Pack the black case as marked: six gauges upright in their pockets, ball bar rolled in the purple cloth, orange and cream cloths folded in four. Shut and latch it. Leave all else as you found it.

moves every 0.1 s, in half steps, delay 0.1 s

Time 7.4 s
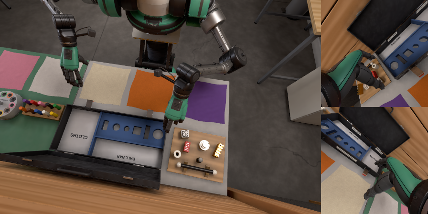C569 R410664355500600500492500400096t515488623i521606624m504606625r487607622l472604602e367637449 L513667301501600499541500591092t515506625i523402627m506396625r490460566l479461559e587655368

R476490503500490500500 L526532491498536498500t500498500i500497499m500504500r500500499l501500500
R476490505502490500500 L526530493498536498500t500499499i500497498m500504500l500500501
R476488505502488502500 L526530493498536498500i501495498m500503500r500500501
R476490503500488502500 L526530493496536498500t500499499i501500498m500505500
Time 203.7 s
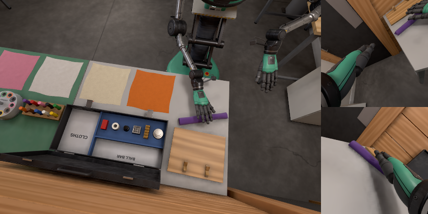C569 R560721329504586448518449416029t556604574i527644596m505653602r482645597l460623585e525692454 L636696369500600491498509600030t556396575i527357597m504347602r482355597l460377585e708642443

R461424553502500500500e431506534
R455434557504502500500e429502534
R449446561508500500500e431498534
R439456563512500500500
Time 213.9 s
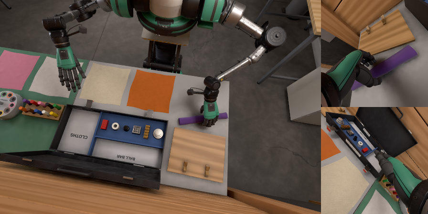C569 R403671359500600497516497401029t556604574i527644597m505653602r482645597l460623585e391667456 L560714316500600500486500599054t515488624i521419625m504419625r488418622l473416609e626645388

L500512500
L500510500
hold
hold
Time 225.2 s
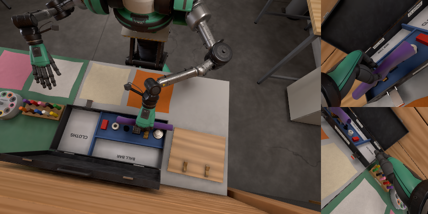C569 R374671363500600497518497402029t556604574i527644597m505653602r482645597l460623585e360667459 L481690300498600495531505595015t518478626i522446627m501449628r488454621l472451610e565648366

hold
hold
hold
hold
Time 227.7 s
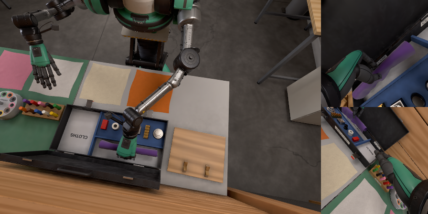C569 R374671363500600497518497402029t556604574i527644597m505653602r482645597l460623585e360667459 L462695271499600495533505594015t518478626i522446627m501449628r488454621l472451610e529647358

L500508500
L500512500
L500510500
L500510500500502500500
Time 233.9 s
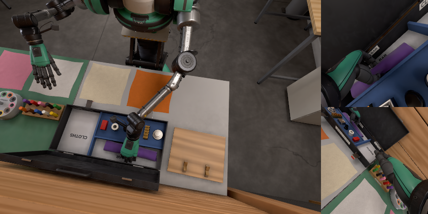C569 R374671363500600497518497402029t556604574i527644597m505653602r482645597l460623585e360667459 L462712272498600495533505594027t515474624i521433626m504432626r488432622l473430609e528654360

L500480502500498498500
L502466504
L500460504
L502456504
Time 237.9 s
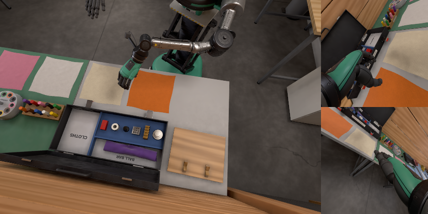C569 R419672467498600497468497405029t556604574i527644597m505653602r482645597l460623585e453667558 L461683357497600496574505567060t515491624i521416626m504416626r487415622l473413609e566644381

hold
hold
hold
hold
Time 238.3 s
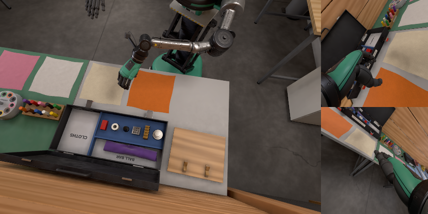C569 R420671467498600497468497405029t556604574i527644597m505653602r482645597l460623585e453667558 L461682357497600496574505567060t515491624i521416626m504416626r487415622l473413609e567644381

hold
Rt510492504i499495505m500498502
Rt522467521i497484516m500488511r501494506l501499502
Rt514438538i496473522m499471519r502485513l503497504
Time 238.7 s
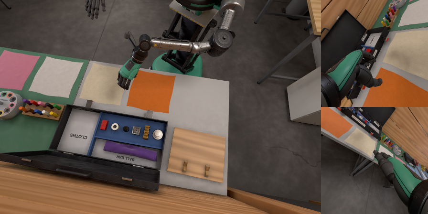C569 R419671467498600497468497405034t567594581i525638604m505649606r483643599l460623585e453667558 L461682357497600496574505567060t515491624i521416626m504416626r487415622l473413609e566644381

Rt479416544i496474518m499467517r504479517l506491510
Rt441415529i497478512m500468511r504476515l509485514
Rt447446511l508489510
Rt468472498r501484506
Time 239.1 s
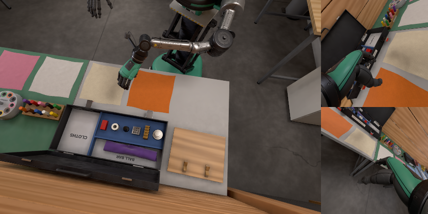C569 R419671467498600497468497405095t527498626i521607624m504609625r487616618l470609599e453667558 L461682357497600496574505567060t515491624i521416626m504416626r487415622l473413609e566644381

Rt489490497l502495503
R504502496498500500500t496499499i500497501m500496500r500492502l501496503 L506500504t500501500i500499500m500499500r500499500l500499500
R523514475492494502500i500497501m500496500r500495501l501498501 L534504521494496504500
R545528451484488504500t499505501l500498501 L563508539490490510500t500502500i500498500m500498500r500498500
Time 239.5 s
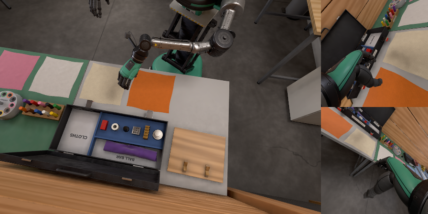C569 R421672466498600495469495405096t516491623i521604625m504604625r487605622l472602604e454668558 L463683358496600495574506567061t515491624i521415626m504415626r487414622l472412609e569645380

R559534437480486504500t499504501i500497501r500495500 L583512552488486514500l500499500
R563534435480486504500t500510502i500495501m500498500r500494500l500496502 L587510554488486514500t500502500i500498500m500498500r500498500l501500500
R561536435478486504500t500504500i500497500r500499500l500502499 L587512556488488512500e582512496
R559538435478486504500t500504500i500496500m500495500r500496500l500499501 L585512556488488510500t500502500i500498500m500498500r500498500l500498500e576508500
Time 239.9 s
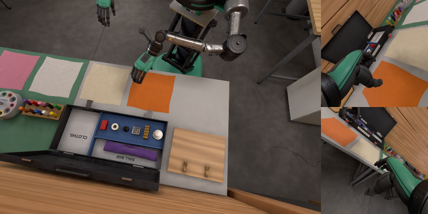C569 R433679452497598482479481404087t515499625i521599626m504602625r487599622l472599605e458674557 L480684368487598485566520573065t515493624i521413626m504413626r487412622l473412609e587649378

R557538435478486504500t500502499i500497499m500495500r500495500l500495502 L583514554488488510500e570510504
R559536435478486504500t500504500i500496500m500493500r500493500l501493503 L583514554486486512500t500502500i500498500m500498500r500498500l499498499e566514507
R560536433478486504500t500505500i500496500l501493503 L581518552486486512500l500499500e560516511
R559536435478486504500i500495500m500495500r500495500 L577522552484486512500e552518513
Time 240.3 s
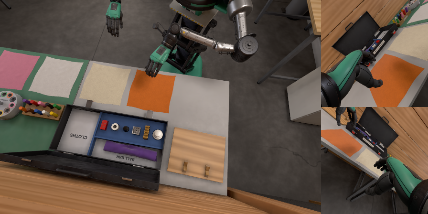C569 R444687438497594467489467406077t515502624i521594626m504595625r487593622l472594607e462681553 L496687378481595474557532576069t515495625i521411626m504411626r487410622l472409608e601652379

R557542437474486501500m500495500r500497500 L569534550480486512500e538528515
R557546439470488501500t500503500i500499500m500499500 L561546549476486513500e524538517
R557550441468488499500t500513500i500495501m500497500 L555552547474486513500e514544518
R557548441468488499500t500502500i500498500m500499500 L555552547472486515500e506548520
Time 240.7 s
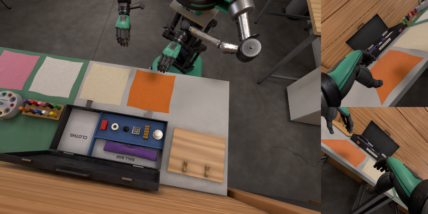C569 R456695425499586450498450414067t515508625i521590626m504591625r488590622l473591608e469689550 L509695387475587458546549574069t515495625i521411626m504411626r487410622l472409608e607658382

R557548441468488499500t500496500m500498500 L553550547472486515500
R557550441468490499500 L553552545472486515500
R551548443472490499500 L547552539474488513500
R543550449476492499500 L541552533478490512500e507554534
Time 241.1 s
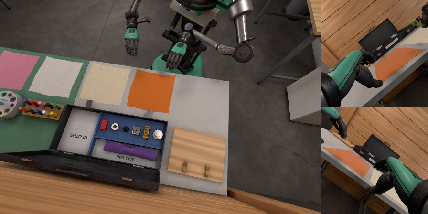C569 R467705412504574433504433426069t515505625i521589625m504589625r488590622l473591608e473694545 L519704395471574440533567567070t515495625i521411626m504411626r487410622l472409608e607669387

R525550457486494500500 L524552513e515546534
R511550466 L508554492496498502500e519532528
R505548468 L498554480
R507544472 L496550480500500500500
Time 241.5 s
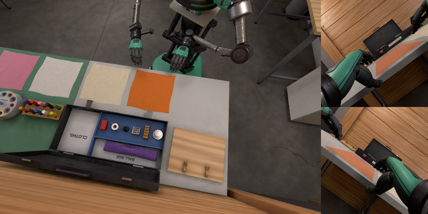C569 R470714404506570428505428431069t515505625i521589625m504589625r488590622l473591608e467693539 L522715395470570435529572564070t515495624i521411626m504411626r487410622l472409608e610675393

R504528482 L496532488
hold
R500502500
hold
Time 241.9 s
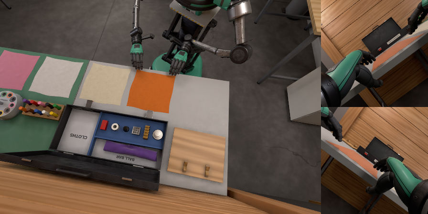C569 R471718402506570428505428431069t515505625i521589625m504589625r488590622l473591608e465692536 L522719393470570435529572564070t515495625i521411626m504411626r487410622l472409608e610676393

hold
hold
R498506490 L498508488
R496516480 L498518478
R495520474 L497522474
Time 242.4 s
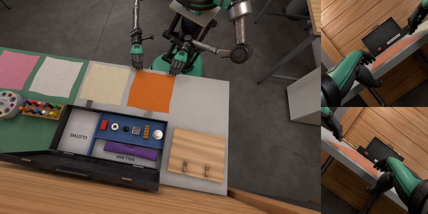C569 R471720400506570428505428431069t515505625i521589625m504589625r488590622l473591608e463692534 L521721391470570435529572564070t515495624i521411626m504411626r487410622l472409608e610676393

R494520478 L496520478
R498516484 L496518484
R498514490 L498514488
R498508494 L500508494
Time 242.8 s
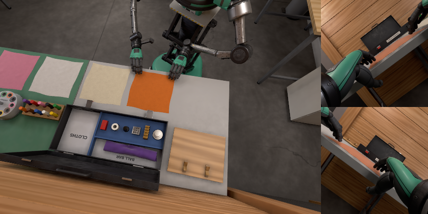C569 R470723396506570428505428431069t515505625i521589625m504589625r488590622l473591608e458689529 L521724387470570435529572564070t515495624i521411626m504411626r487410622l472409608e610676393

hold
hold
hold
L500500500498500500500
R500500500
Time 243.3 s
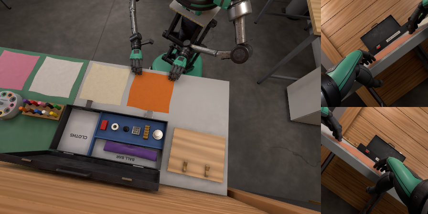C569 R470724396506570428505428431069t515505625i521589625m504589625r488590622l473591608e457689528 L521725387470570435529572563070t515495625i521411626m504411626r487410622l472409608e610676393

R500502500 L500502500
R500504500 L500502500
R500504500 L500502500
R502504500500500502500 L500502500
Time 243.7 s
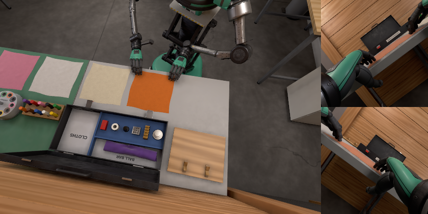C569 R470724396506570428505428431070t515505625i521589625m504589625r488590622l473591608e457688528 L521725387470569434529572563070t515495625i521411626m504411626r487410622l472409608e610676393

L500502500
R502504500 L500502500
R500504500i501499500 L500502500
R500504502 L500502502
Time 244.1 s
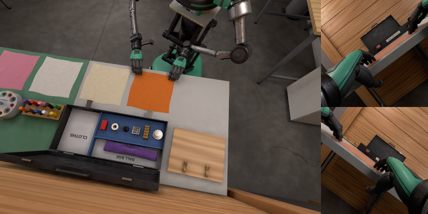C569 R470725396505569428506428431071t515504625i521590625m504590625r488590622l473591608e457688528 L521726387470569434529572563070t515495625i521411626m504411625r487410622l472409608e610677393

R500502504m499499500 L500504504
R502502508 L502504508
R502502510 L502502510
R502502514i500497501 L504500514
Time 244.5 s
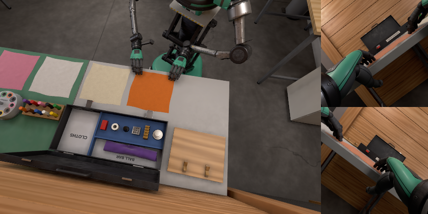C569 R470725397505569428506428431071t515504625i521591625m504591625r488590622l473591608e457688529 L521726388470569434528572563071t515495625i521409626m504409625r487410622l472409608e609677394

R502504516 L504502516i499502500m500503500
R504504518m500498501 L504502520
R504504520i500496500m500497500 L502502520i499503500
R504504522 L502502520
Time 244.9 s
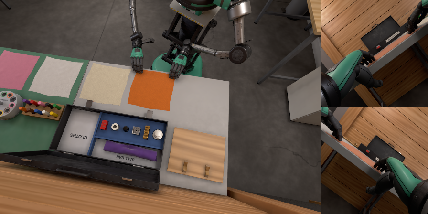C569 R471725400505569428506428431071t515504625i521591626m504591626r488590622l473591608e457687532 L522726392470569434528572563071t515495624i520410625m504409625r487410622l472409608e609679395

R504504522i500495500 L504502520i500503500m500504500
R504504520m500497500 L504502520i501503500m500504499
R502504518 L504502518
R502504516i500495500 L502502516
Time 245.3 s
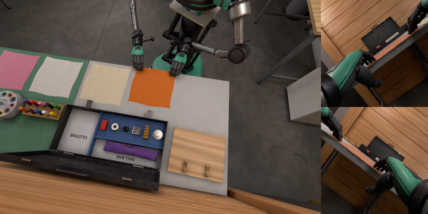C569 R471725404505569428506428431071t515504625i521590625m504590625r488590622l473591608e456686535 L522726395470569434528572563070t515495624i521410625m504410625r487410622l472409608e609680396

R502504514m500497500 L502502512m500504500
R500504510 L502502510
R500504506
L500502504
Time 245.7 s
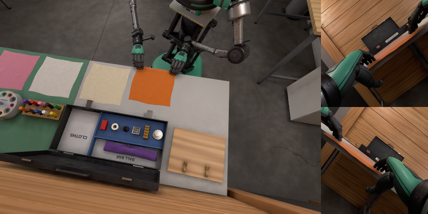C569 R471725406505569428506428431070t515504625i521589625m504590625r488590622l473591608e456685537 L523726397470569434528573563070t515495624i521411625m504411625r487410622l472409608e608681397

Rm501497500
Lm501503501
hold
Rm500497500
Lm500504500
hold
R500504502
R502504506i500496501 L500502504
R502504508 L502502506e508508510
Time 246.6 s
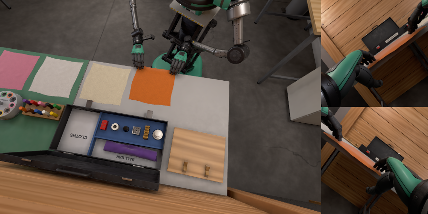C569 R471725407505569428506428431070t515504625i521589625m504589625r488590622l473591608e456685537 L523726398470569434528573563070t515495624i521411625m504411625r487410622l472409608e608681397

R502504508 L502502508e512510516
R502502506 L502502506e512508512
R500500504 L500500504i499502500
R498498498502500498500i500501500m500499500r500497500l500498501 L498496496t500498500i500502500m500502500r500505500l500504501
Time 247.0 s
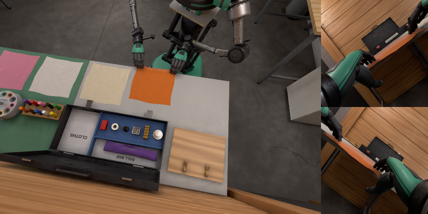C569 R472724408505569428506428431069t515504625i521588626m504588625r488590622l473591608e456685539 L523726399470569434528572563069t515495624i521411625m504411625r487410622l472409608e610683399

R498496490t500507500i500499500m500498500r500494500l500495501 L498494488504500498500t501488500i500507500m500503500r500507500l500506501
R498494484502500498500t500501500i500501499m500498500r500498500l500498501 L496492482t500496500i500504500m500504500r500504500l500503500
R498494482t500504500i500498500m500497500r500498500l500499500 L496494482t500496500i500504500r500505500l500505500
R496494484t500504500i500497500m500495500r500496500l499500499 L496494482t500489499i500508500m500506499r500506500l500506500
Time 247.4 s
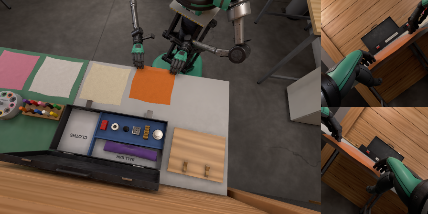C569 R472724406506570429505429430065t515508625i521588625m504586625r488586622l473586610e458687537 L522725397471570435529571564059t515489625i521416625m504415625r487416622l473414609e611681398

R496496484t500504500i500495500r500496500l499500499 L498494482t500501500i500501500m500501500r500502500l500501500
R496494482t500504500m500495500r500495500l499502499 L498494482t500493499i500505500m500503500r500504500l500504500
R498494482t500504500i500496500l499503498 L496496484t500503500i500501500m500503500r500500499l500500499
R498494482t500504500i500495500m500495500r500495500 L496496484t500498500i500504500m500505500r500503500l500503500
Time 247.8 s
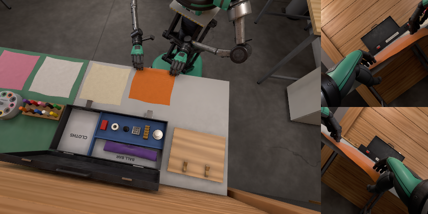C569 R471723402506570429505429430055t515512625i521583626m504581625r488581622l473583611e460689535 L522724393471570435529571564049t515483624i521421625m504418625r487421622l472419609e612680397

R496496484t500504500i500495500l499508498 L498496484t500498500i500502500m500501500r500504500l500503500
R496496488t500504500i500495500m500495500r500495500 L498494488t501489499i500505500m500501500l500504500
R498496496t500504500i500495500r500497500 Lt500498500i500503500m500504500l500502500
R500494502t500507499i500496499r500494500 L500494502t500498500i500504500r500503500l500503500
